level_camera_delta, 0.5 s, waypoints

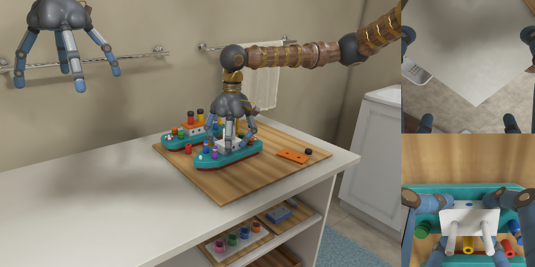R 99 423 856, 0 100 0, -99 0 17, 69, tips 0 -44 178, 44 -1 178, -2 45 178, -45 1 178. L -317 153 680, 0 100 0, 85 0 53, 195, tips 0 110 179, 110 0 179, 0 -110 179, -110 0 179. Camera 501, 0 42 91, 100 0 0

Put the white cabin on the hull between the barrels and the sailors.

R500499500500500500509t500493500i506500500m500506500r494500500 L500500500500500500500
